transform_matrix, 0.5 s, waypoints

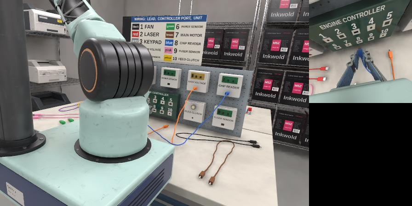R 626 277 72, 71 0 -70, 0 -100 1, 15. Base. Camera -254 -241 369, 85 46 -24, 49 -87 7
matrix: 0.704 0.000 0.710 0.626 0.004 -1.000 -0.004 0.277 0.710 0.006 -0.704 0.072; gripper: 0.015
base: 0.000 0.000 0.000

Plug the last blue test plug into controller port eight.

matrix: 0.699 -0.007 0.715 0.642 -0.005 -1.000 -0.005 0.273 0.715 0.000 -0.699 0.073; gripper: 0.000
